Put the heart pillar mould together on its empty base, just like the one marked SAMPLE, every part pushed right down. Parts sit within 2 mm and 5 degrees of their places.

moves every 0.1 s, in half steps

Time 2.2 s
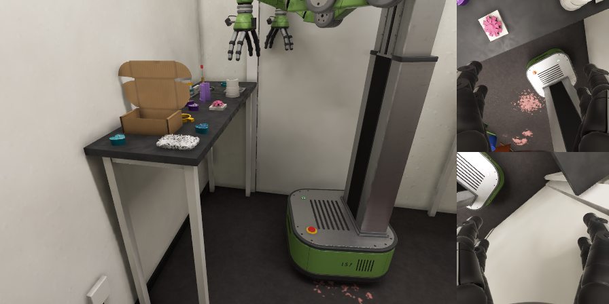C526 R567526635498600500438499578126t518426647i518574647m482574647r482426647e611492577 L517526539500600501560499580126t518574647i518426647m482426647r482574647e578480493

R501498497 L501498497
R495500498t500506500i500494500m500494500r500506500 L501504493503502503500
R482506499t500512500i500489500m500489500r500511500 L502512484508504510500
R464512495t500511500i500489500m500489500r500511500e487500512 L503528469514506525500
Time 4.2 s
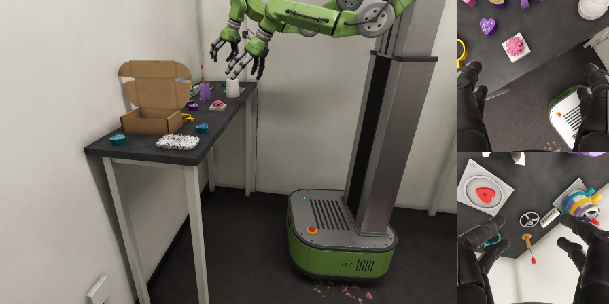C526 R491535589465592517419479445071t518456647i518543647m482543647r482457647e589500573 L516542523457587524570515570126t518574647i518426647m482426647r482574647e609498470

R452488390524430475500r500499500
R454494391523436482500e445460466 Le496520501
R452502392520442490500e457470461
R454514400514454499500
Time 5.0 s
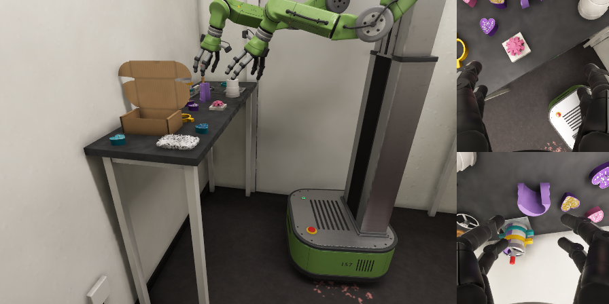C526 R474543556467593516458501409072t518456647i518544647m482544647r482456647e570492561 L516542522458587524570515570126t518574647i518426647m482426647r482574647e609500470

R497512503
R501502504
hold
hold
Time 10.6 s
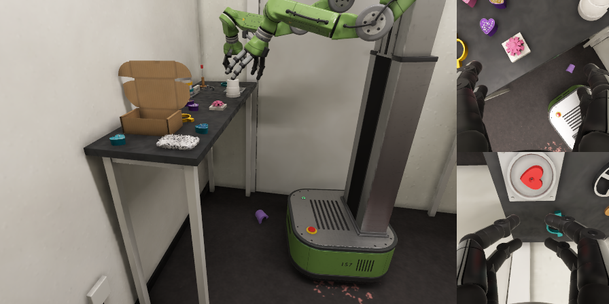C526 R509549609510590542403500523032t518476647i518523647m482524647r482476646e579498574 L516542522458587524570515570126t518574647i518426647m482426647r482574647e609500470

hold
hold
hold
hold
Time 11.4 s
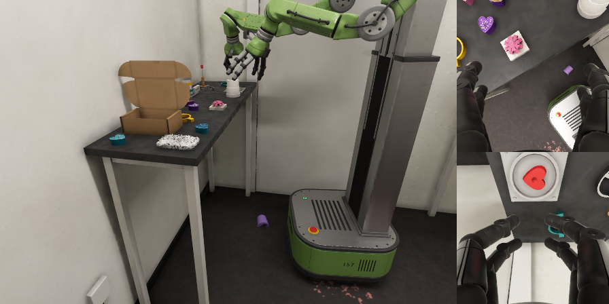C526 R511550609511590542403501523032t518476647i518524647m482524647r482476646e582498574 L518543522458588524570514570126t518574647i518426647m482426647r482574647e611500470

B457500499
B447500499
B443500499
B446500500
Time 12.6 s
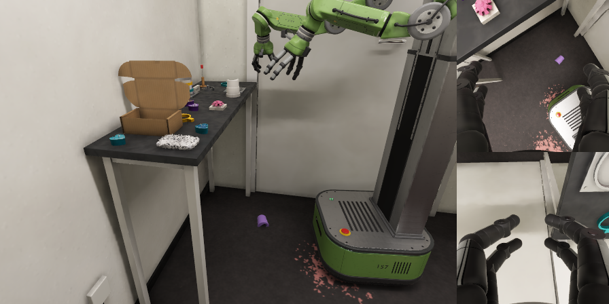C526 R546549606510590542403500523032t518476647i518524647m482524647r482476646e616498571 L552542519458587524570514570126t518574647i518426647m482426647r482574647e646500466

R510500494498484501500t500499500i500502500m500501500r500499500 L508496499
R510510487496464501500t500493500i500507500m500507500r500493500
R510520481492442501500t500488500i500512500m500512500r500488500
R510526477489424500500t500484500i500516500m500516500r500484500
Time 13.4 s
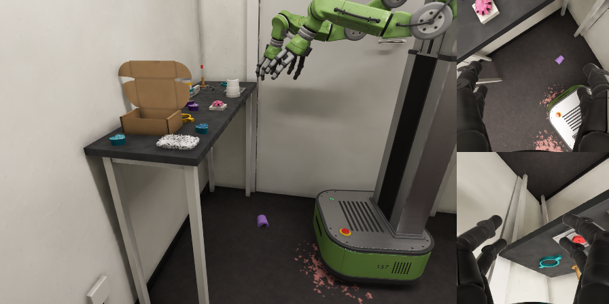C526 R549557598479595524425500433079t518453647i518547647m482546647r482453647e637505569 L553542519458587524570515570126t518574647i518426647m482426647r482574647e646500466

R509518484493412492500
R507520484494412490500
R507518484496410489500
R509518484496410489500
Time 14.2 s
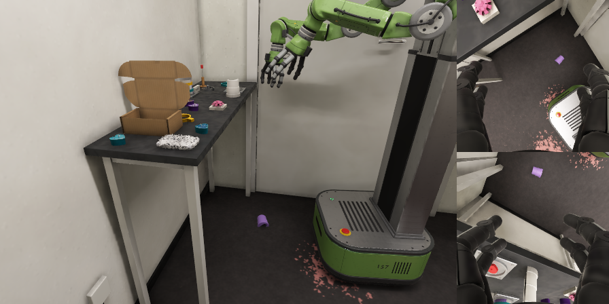C526 R552565591485599495537501407079t518452647i518547647m482547647r482453647e635502572 L553542519458587524570515570126t518574647i518426647m482426647r482574647e646500466

R507518480507410491500
R507520480507410491500
R509520479510410492500
R510522477510412494500
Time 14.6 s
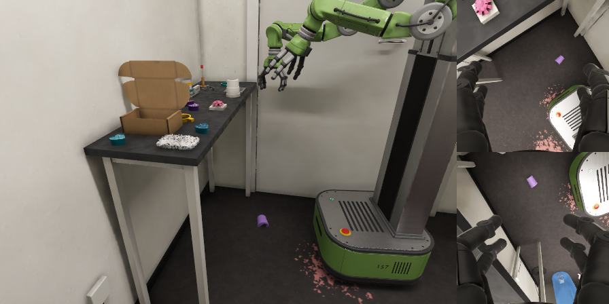C526 R554570586497600494590500456079t518452647i518547647m482547647r482453647e631500572 L553542519458587524570515570126t518574647i518426647m482426647r482574647e646500466

R510522477509420496500
R508520477508430499500
R508516482506448500500
R506510489504468500500
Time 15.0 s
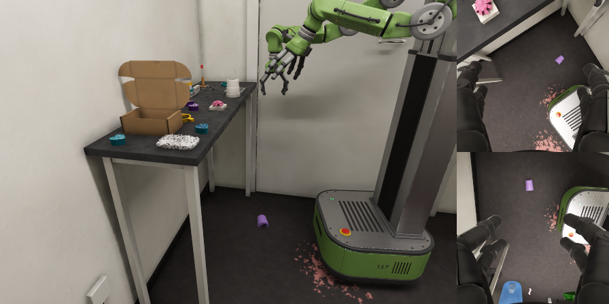C526 R555574582500600499600500500079t518452647i518547647m482547647r482453647e631500570 L553542519458587524570515570126t518574647i518426647m482426647r482574647e646500466

R504504494503486501500
hold
hold
R502500499500500500500
hold
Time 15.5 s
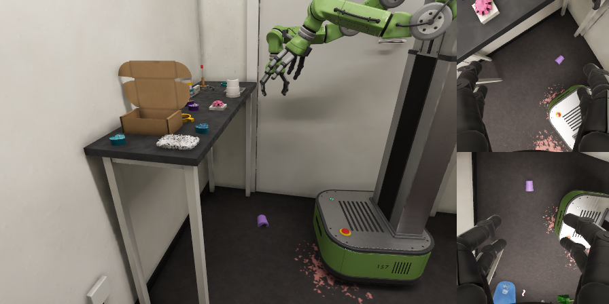C526 R555574582499600500600501503079t518452647i518547647m482547647r482453647e631500570 L553542519458587524570515570126t518574647i518426647m482426647r482574647e646500466

L502500499
R500504500e498502501 L502504499e499506503
R500512500e498508501 L502512499e499512503
R502518499e500516500 L502518499e500518500
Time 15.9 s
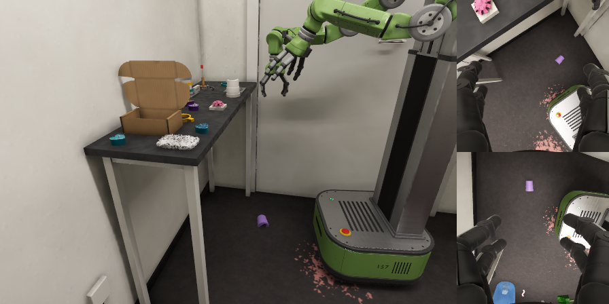C526 R555576582500600500600500504079t518452647i518547647m482547647r482453647e631501570 L553543519458587524570515570126t518574647i518426647m482426647r482574647e646501466

R502524499e500522500 L502526499e500522500
R502532499e500526500 L502532499e500526500
R502532499e500528500 L502532499e500526500
R502526499e500526500 L502526499e500526500
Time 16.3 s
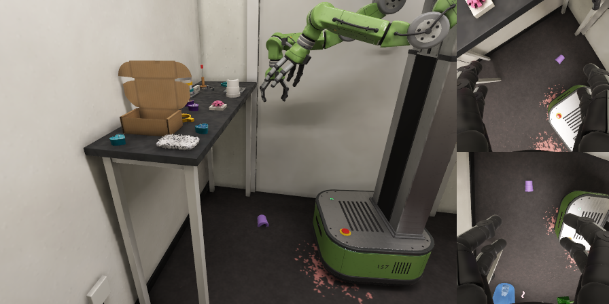C526 R556582581500600500600500504079t518452647i518547647m482547647r482453647e631506570 L553550519458587524570515570126t518574647i518426647m482426647r482574647e646506466

R500522500e500524500 L502524499e500526500
R502524499e500526500 L502524499e500526500
R502526499e500526500 L502526499e500526500
R502524499e500526500 L502524499e500526500
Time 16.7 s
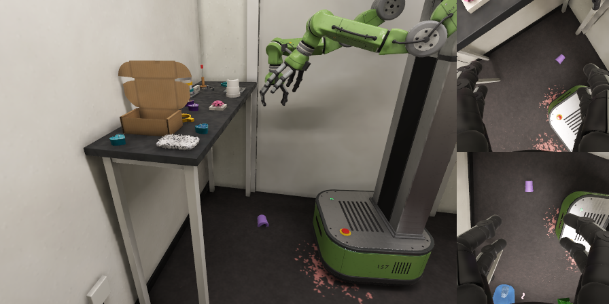C526 R555588581500600500600500504079t518452647i518547647m482547647r482453647e631512570 L553556519458587524570515570126t518574647i518426647m482426647r482574647e646512466

R502522499e500526500 L502522499e499526503
R502524499e500526500 L502524499e500526500
R502522499e500524500 L502524499e498526501
R500522500e500524500 L502524499e498524501
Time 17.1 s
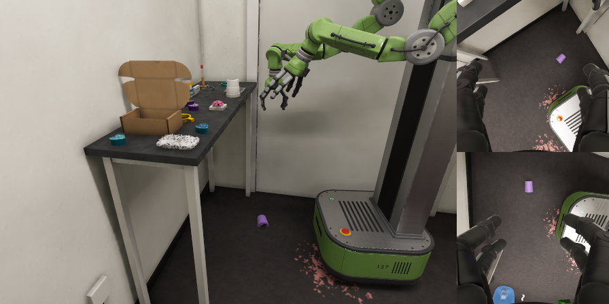C526 R556593581500600500600500504079t518452647i518547647m482547647r482453647e631517570 L553561519458587524570515570126t518574647i518426647m482426647r482574647e646517466

R500524500e500526500 L502524499e500524500
R502526499e500526500 L502526499e500526500
R502524499e500524500 L502522499e499526503
R502524499e500524500 L502522499e499524503
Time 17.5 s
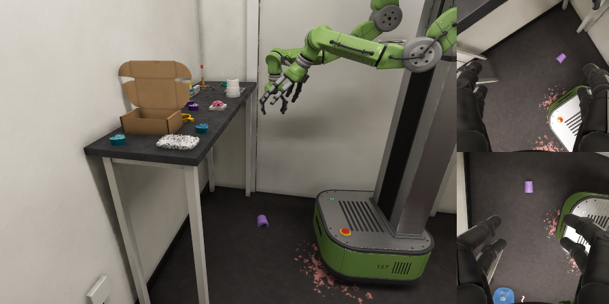C526 R555598581500600500600500504079t518452647i518547647m482547647r482453647e631523570 L553566519458587524570515570126t518574647i518426647m482426647r482574647e646523466

R502522499e500524500 L502522499e500524500
R502522499e500524500 L502522499e498524501
R500520500e500524500 L502520499e499524503
R501524502e500524500 L502524499e498524501
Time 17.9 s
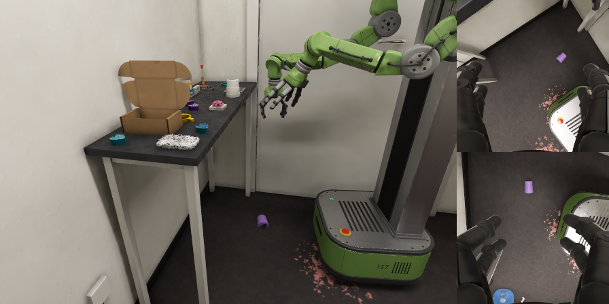C526 R556603581500600500600500504079t518452647i518547647m482547647r482453647e631528570 L553570519458587524570515570126t518574647i518426647m482426647r482574647e646528466

R501524502e500524500 L502526499e500524500
R502524499e500524500 L503524501e498524501
R502520499e500524500 L503522501e499524503
R502522499e500524500 L502522499e499524503
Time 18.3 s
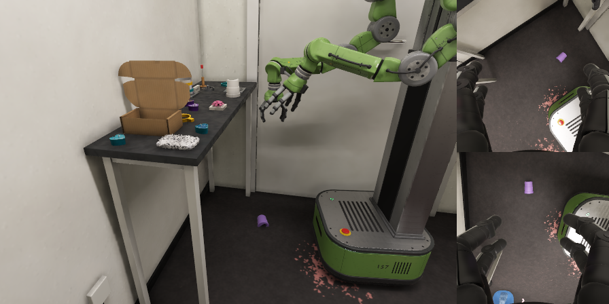C526 R555609582500600500600500504079t518452647i518547647m482547647r482453647e631533570 L553576519458587524570515570126t518574647i518426647m482426647r482574647e646533466

R502522499e500524500 L502522499e499524503
R502522499e500524500 L502522499e499524503
R502522499e500524500 L502522499e499524503
R500522500e500524500 L502522499e499524503
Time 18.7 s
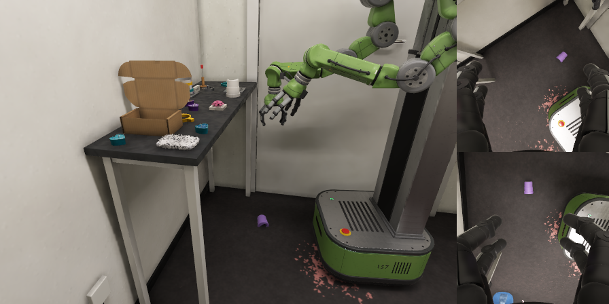C526 R556614581500600500600500504079t518452647i518547647m482547647r482453647e631538570 L553581519458587524570515570126t518574647i518426647m482426647r482574647e646538466

R500524500e500524500 L502524499e499524503
R502524499e500524500 L502524499e499524503
R502522499e500524500 L502524499e499524503
R502522499e500524500 L502522499e499524503
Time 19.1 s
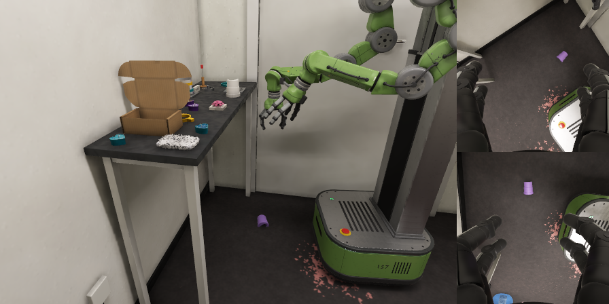C526 R556619581500600500600500504079t518452647i518547647m482547647r482453647e631543570 L553586519458587524570515570126t518574647i518426647m482426647r482574647e646543466

R500522500e500524500 L502524499e499524503
R502524499e500524500 L502524499e499524503
R502524499e500524500 L502524499e499524503
R502524499e500524500 L500522500e499524503
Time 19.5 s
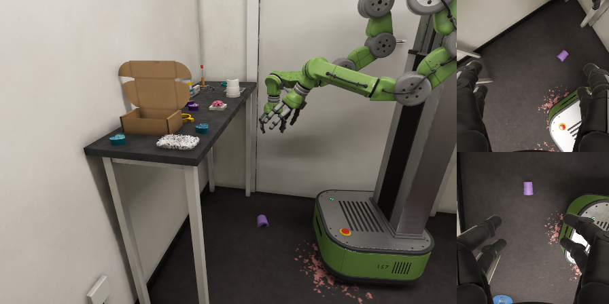C526 R556623581500600500600500504079t518452647i518547647m482547647r482453647e631548570 L553591519458587524570515570126t518574647i518426647m482426647r482574647e646548466

R500522500e500524500 L500522500e499524503
R500522500e500524500 L502522499e501524502
R502522499e500524500 L502524499e500524500
R502524499e500524500 L502524499e500524500
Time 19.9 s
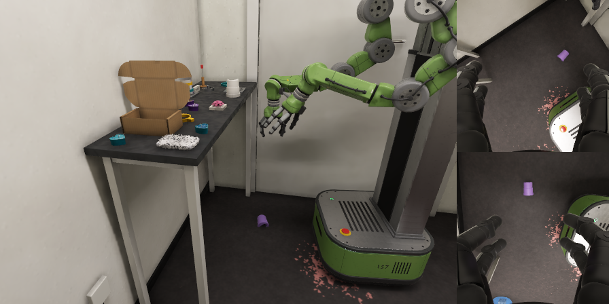C526 R556629581500600500600500504079t518452647i518547647m482547647r482453647e631553570 L553597519458587524570515570126t518574647i518426647m482426647r482574647e646553466

R500524500e500524500 L502524499e499524503
R500522500e500524500 L502522499e501524502
R502522499e500524500 L502522499e499524503
R502522499e500524500 L502522499e499524503
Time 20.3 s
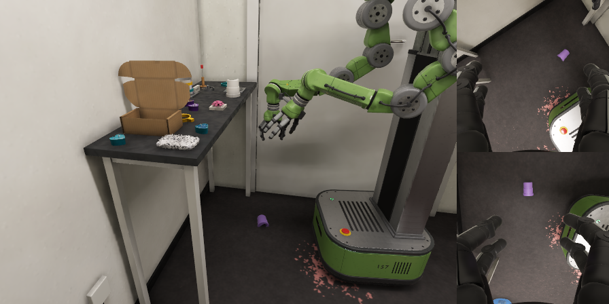C526 R555634581500600500600500504079t518452647i518547647m482547647r482453647e631558570 L553602519458587524570515570126t518574647i518426647m482426647r482574647e646558466

R502522499e500524500 L502524499e499524503
R500522500e500524500 L502522499e499524503
R500522500e500524500 L502522499e499524503
R502522499e500524500 L500522500e499524503
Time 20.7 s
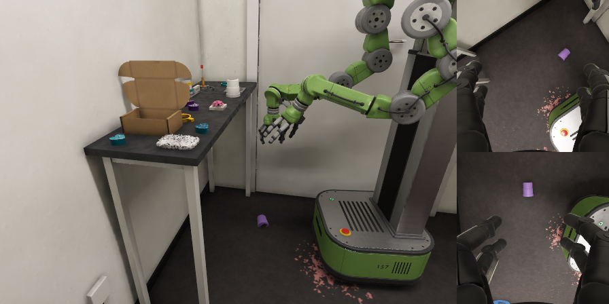C526 R555639581500600500600500504079t518452647i518547647m482547647r482453647e631563570 L553607519458587524570515570126t518574647i518426647m482426647r482574647e646563466

R502522499e500522500 L500522500e499522503
R502522499e500522500 L502522499e500522500
R500522500e500522500 L502522499e500522500
R500520500e500522500 L502522499e500522500
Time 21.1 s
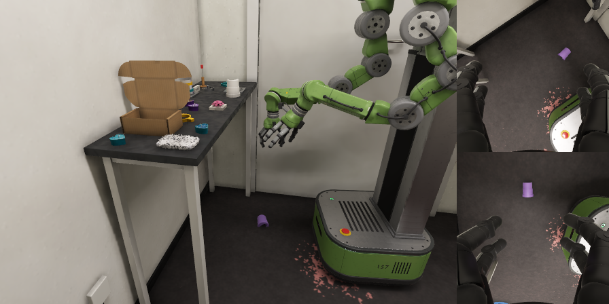C526 R555644581500600500600500504079t518452647i518547647m482547647r482453647e631568570 L553612519458587524570515570126t518574647i518426647m482426647r482574647e646568466

R502520499e500522500 L502520499e499522503
R502520499e500522500 L502520499e499522503
R502520499e500522500 L500520500e499522503
R500522500e500522500 L500522500e499522503
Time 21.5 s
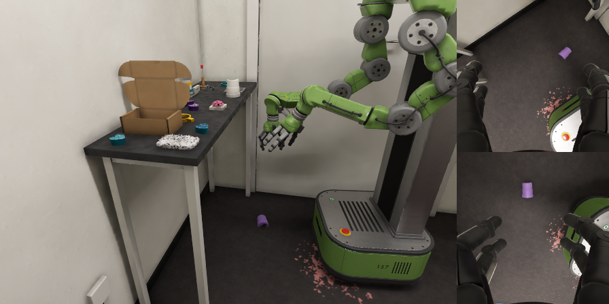C526 R555648581500600500600500504079t518452647i518547647m482547647r482453647e631573570 L553616519458587524570515570126t518574647i518426647m482426647r482574647e646573466

R500522500e500522500 L502522499e500522500
R500520500e500522500 L502520499e500522500
R502520499e500522500 L502520499e500522500
R503522501e500522500 L502520499e499522503
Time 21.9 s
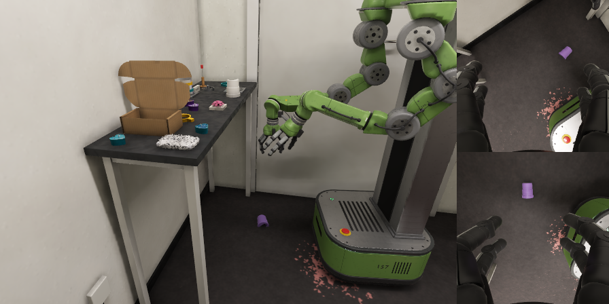C526 R555653581500600500600500504079t518452647i518547647m482547647r482453647e631577570 L553621519458587524570515570126t518574647i518426647m482426647r482574647e646577466

R502522499e500522500 L502522499e499522503
R500520500e500522500 L500520500e499522503
R500520500e500522500 L500520500e499522503
R500520500e500522500 L502520499e500522500
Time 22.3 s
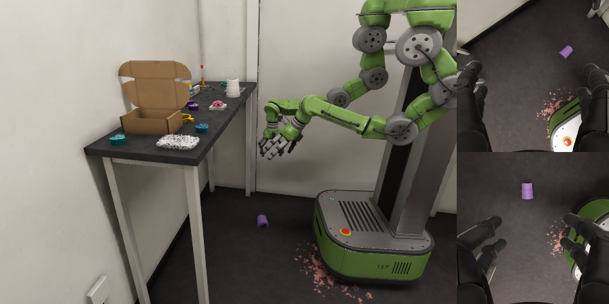C526 R555658581500600500600500504079t518452647i518547647m482547647r482453647e631582570 L553625519458587524570515570126t518574647i518426647m482426647r482574647e646582466

R502520499e500522500 L502522499e500522500
R502520499e500520500 L502522499e500522500
R502520499e500520500 L502520499e499520503
R500520500e500520500 L502520499e499520503
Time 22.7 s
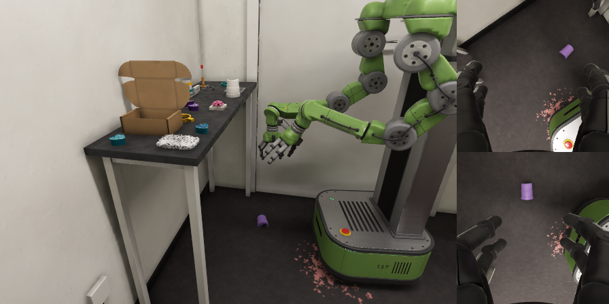C526 R556662581500600500600500504079t518452647i518547647m482547647r482453647e631587570 L553630519458587524570515570126t518574647i518426647m482426647r482574647e646587466

R500518500e500520500 L500518500e499520503
R500518500e500520500 L500518500e499520503
R502518499e500520500 L502518499e498520501
R502518499e500520500 L503520501e500520500
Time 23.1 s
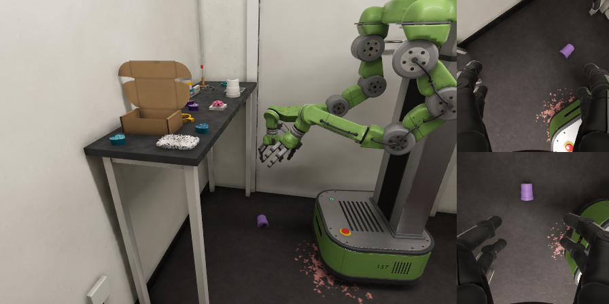C526 R555667581500600500600500504079t518452647i518547647m482547647r482453647e631591570 L553634519458587524570515570126t518574647i518426647m482426647r482574647e646591466

R502518499e500520500 L503518501e498520501
R500520500e500520500 L502518499e499520503
R500520500e500520500 L500518500e499520503
R500514500e500518500 L500516500e499518503
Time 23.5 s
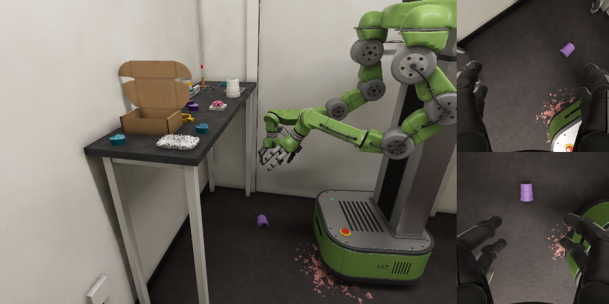C526 R555671581500600500600500504079t518452647i518547647m482547647r482453647e631595570 L553638519458587524570515570126t518574647i518426647m482426647r482574647e646595466

R502508499e503516501 Le499516503
Re503510501 L502502499e499512503
Le500504500
R500498500e498500501 Le499500503
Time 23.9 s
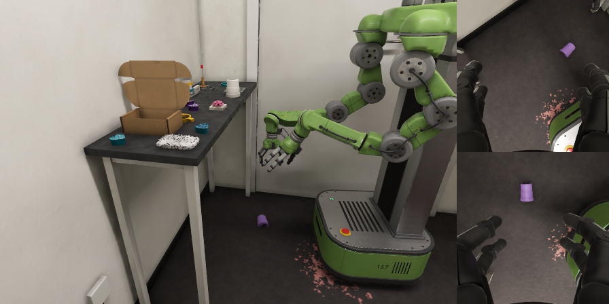C526 R556672581499600500600501504079t518452647i518547647m482547647r482453647e631597570 L553640519458587524570515570126t518574647i518426647m482426647r482574647e646597466

Re500502500 Le499500503
hold
R500500500
R500504500e498506501 L502506499e500506500
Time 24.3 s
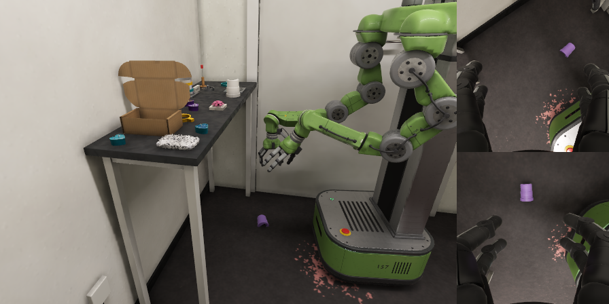C526 R556672581500600500600500504079t518452647i518547647m482547647r482453647e631597570 L553640519458587524570515570126t518574647i518426647m482426647r482574647e646597466

R500512500e500514500 L502514499e500514500
R502522499e500522500 L502522499e500522500
R502528499e500530500 L500528500e500530500
R502534499e500536500 L500534500e498538501
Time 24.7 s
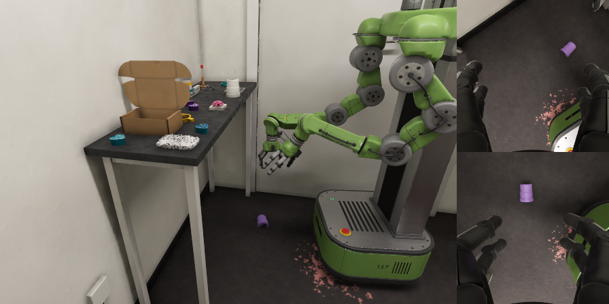C526 R556676581500600500600500504079t518452647i518547647m482547647r482453647e631602570 L553643519458587524570515570126t518574647i518426647m482426647r482574647e646602466

R500540500e500542500 L500540500e500542500
R500548500e498544501 L502546499e500544500
R500554500e498548501 L502554499e502546499
R502550499e500548500 L500552500e500546500
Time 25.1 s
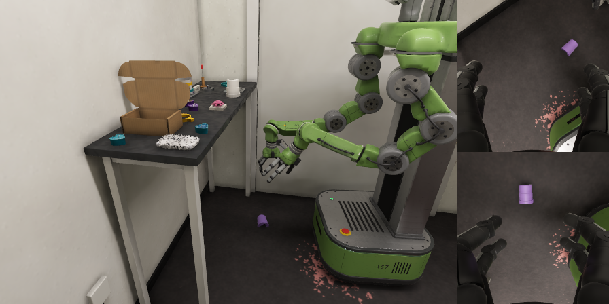C526 R555687581500600500600500504079t518452647i518547647m482547647r482453647e631611570 L553654519458587524570515570126t518574647i518426647m482426647r482574647e646611466

R502546499e500546500 L500546500e500546500
R502544499e500544500 L502542499e500546500
R500546500e500546500 L502544499e500546500
R500544500e500546500 L500544500e500546500
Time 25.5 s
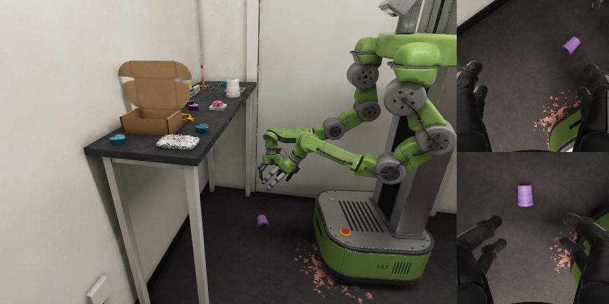C526 R556697581500600500600500504079t518452647i518547647m482547647r482453647e631621570 L553664519458587524570515570126t518574647i518426647m482426647r482574647e646621466

R501544502e500546500 L500544500e500546500
R503544501e500546500 L500544500e500546500
R502546499e500546500 L502546499e500546500
R500542500e500544500 L502544499e500546500
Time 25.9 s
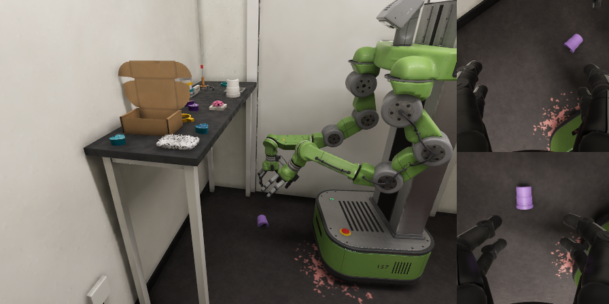C526 R556706581500600500600500504079t518452647i518547647m482547647r482453647e631631570 L553674519458587524570515570126t518574647i518426647m482426647r482574647e646630466

R500542500e500544500 L500542500e500544500
R500542500e500544500 L500542500e498544501
R500544500e500546500 L500544500e500544500
R500542500e500544500 L502542499e500544500
